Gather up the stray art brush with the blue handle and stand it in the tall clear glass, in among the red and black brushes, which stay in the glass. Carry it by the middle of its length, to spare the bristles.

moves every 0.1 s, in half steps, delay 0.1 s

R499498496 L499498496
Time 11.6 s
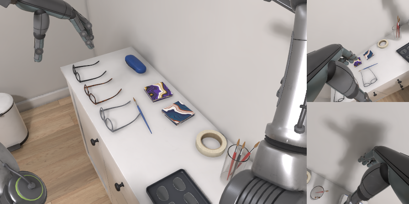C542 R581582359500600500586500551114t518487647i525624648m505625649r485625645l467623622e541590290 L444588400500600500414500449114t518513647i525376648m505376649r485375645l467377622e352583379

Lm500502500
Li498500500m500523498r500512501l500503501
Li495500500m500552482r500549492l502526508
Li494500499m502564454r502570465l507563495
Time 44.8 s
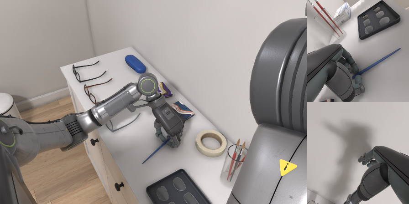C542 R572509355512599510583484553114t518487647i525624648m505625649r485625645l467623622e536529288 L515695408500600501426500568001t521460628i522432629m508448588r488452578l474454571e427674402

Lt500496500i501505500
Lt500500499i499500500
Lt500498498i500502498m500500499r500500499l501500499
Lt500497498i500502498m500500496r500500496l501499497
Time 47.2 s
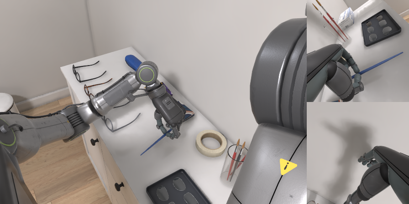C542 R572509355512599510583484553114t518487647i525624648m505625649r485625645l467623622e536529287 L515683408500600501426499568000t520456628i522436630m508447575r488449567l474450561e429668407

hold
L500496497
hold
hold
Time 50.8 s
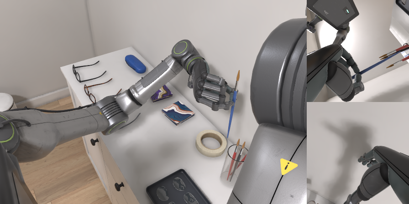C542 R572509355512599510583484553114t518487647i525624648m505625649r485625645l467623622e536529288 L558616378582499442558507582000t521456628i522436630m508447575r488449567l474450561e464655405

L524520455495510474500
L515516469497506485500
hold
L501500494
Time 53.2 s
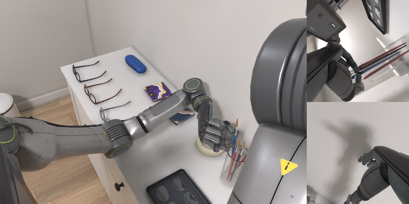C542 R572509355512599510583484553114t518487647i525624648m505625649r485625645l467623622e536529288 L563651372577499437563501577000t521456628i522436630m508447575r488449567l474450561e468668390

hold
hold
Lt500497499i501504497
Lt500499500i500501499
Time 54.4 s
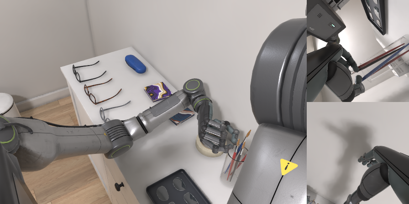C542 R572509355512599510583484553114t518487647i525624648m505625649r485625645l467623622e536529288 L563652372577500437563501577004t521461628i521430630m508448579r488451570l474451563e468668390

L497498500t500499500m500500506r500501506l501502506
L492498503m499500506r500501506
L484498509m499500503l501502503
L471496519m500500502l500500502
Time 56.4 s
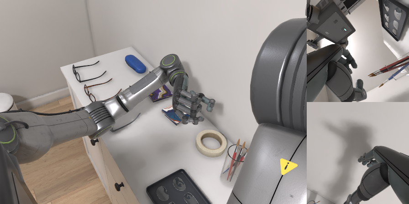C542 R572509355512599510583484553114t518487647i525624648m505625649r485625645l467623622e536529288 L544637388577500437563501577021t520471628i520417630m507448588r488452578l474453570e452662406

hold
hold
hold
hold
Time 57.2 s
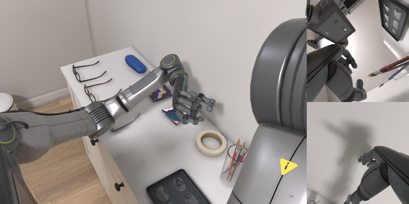C542 R572509355512599510583484553114t518487647i525624648m505625649r485625645l467623622e536529288 L544637388577500437563501577021t520471628i520417630m507448588r488452578l474453570e452662406

hold
hold
hold
hold
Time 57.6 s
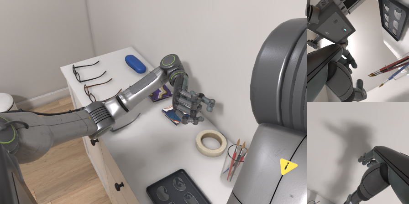C542 R572509355512599510583484553114t518487647i525624648m505625649r485625645l467623622e536529288 L544637388577500437563501577021t520471628i520417630m507448588r488452578l474453570e452662406

done
